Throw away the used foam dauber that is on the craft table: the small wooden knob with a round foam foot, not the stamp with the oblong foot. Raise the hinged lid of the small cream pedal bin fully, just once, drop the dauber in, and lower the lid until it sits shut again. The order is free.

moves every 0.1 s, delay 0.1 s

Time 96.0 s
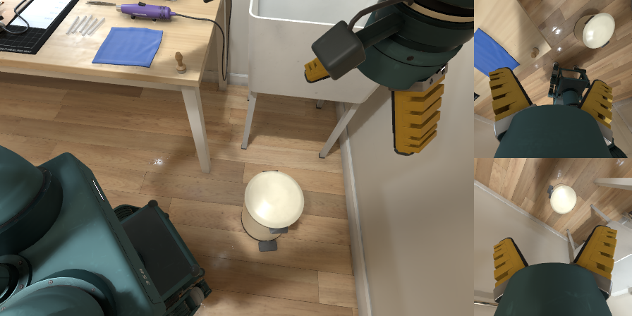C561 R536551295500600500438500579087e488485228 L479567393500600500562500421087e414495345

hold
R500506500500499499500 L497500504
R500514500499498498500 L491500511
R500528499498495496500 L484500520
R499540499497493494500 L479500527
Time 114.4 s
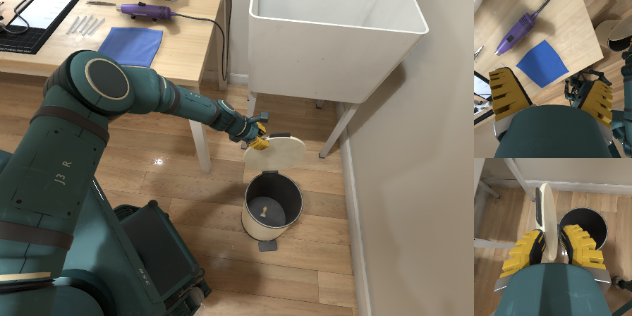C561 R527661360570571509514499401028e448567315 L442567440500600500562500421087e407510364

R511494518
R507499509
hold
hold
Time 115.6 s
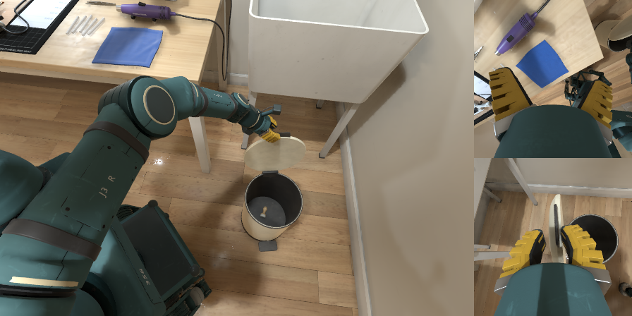C561 R537666367570571509513499401028e463576313 L442567440500600500562500421087e407510364

R503501485507500500500
R502500473512500498500
R502500465515501497500
R502500470512502497500
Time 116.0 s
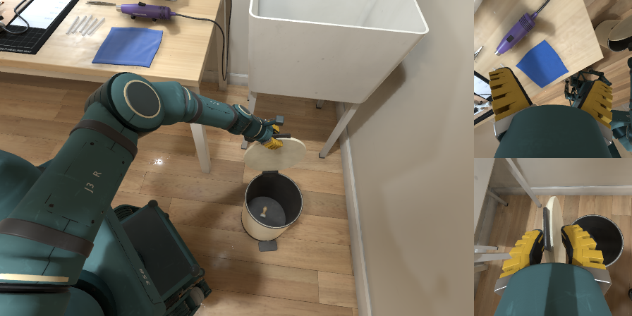C561 R539667360571568517514510401028e457575314 L442567440500600500562500421087e407510364

R502499481507502497500
R501500489504502497500
R501502489503502498500
R501502489504502498500
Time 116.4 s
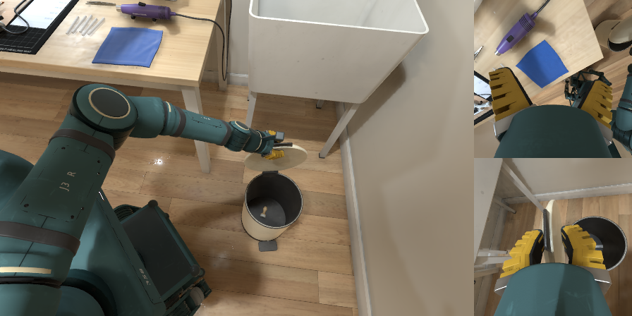C561 R539667352574563522512520403028e444582313 L442567440500600500562500421087e407510364

R501502489504502498500
R500502489503502498500
R500501490503502498500e493508498
R501502490504502498500e495504498
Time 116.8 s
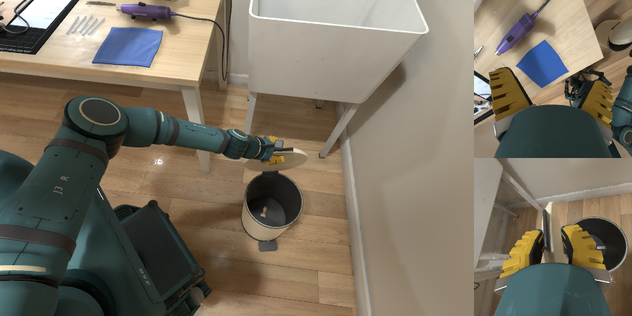C561 R540668347576560523510525404028e439587312 L442567440500600500562500421087e407510364

R501502491504502498500e498502499
R501502490503503497500e499500500
R501502490503503497500e500500500
R501503490503503497500e500501500
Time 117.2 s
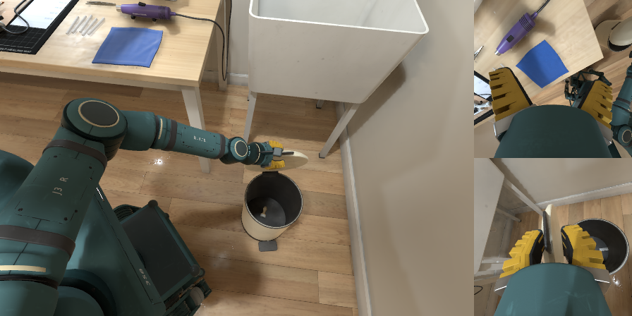C561 R540668343579557524507529405028e438588312 L442568440500600500562500421087e407510364

R501502490503503497500e501501500
R501503490503503498500e501501500
R501502491503503498500e501500500
R501503490503503498500e499503499
